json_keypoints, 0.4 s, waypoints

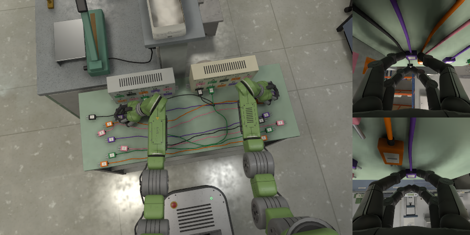R 615 -438 877, 6 -73 -68, 100 8 0, 18, tips 18 -17 146, 18 17 146, -18 6 145, -18 -5 146. L 623 297 878, 11 72 -68, -99 16 0, 23, tips 18 19 147, 18 -20 146, -18 -7 149, -18 5 149. Base. Camera 280 91 2014, 25 -4 -97, -17 -99 0
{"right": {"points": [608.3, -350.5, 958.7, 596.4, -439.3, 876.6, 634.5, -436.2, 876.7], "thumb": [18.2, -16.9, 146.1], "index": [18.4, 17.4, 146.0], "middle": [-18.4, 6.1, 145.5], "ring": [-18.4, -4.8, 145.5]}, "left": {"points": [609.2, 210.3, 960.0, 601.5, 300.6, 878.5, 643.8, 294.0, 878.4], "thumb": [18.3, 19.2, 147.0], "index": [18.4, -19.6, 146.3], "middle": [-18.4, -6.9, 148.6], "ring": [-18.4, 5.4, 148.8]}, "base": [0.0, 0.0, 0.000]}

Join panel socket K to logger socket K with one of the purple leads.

{"right": {"points": [608.0, -350.6, 961.6, 603.6, -438.8, 879.5, 626.9, -437.0, 879.6], "thumb": [18.2, -6.1, 142.0], "index": [18.4, 1.3, 139.7], "middle": [-18.4, -7.9, 138.4], "ring": [-18.4, 9.2, 138.1]}, "left": {"points": [608.7, 210.3, 960.7, 611.2, 298.9, 879.0, 633.3, 295.4, 878.9], "thumb": [18.2, -6.9, 134.2], "index": [18.4, 16.3, 127.8], "middle": [-18.4, 30.1, 122.2], "ring": [-18.4, -33.5, 121.0]}}
